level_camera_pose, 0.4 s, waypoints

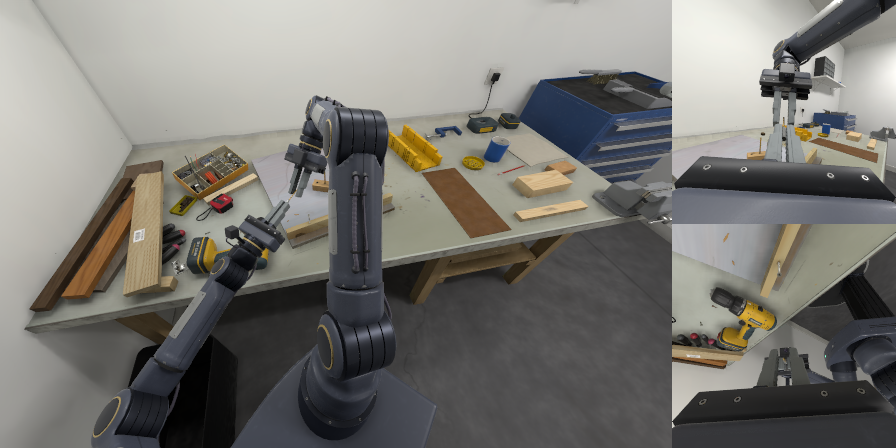R -115 478 544, -34 77 -53, 84 0 -55, 15. L -145 490 496, 53 -26 81, 84 1 -54, 5. Camera 707, 0 75 66, 100 0 0
R471619386466577447584500445015 L464622374553474581584501446005

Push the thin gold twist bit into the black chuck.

R470620384486597478584500445015 L463622374553475581583500445000
